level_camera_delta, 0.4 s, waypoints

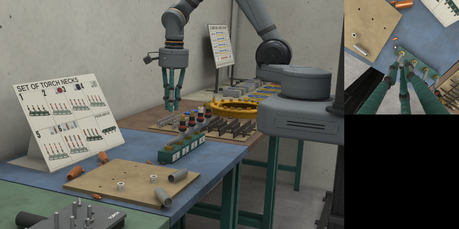R 7 295 1522, -1 100 0, -81 -1 59, 18. Base. Camera 475, 1 21 98, 100 -3 0

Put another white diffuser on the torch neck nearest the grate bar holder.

R583477621501500499496
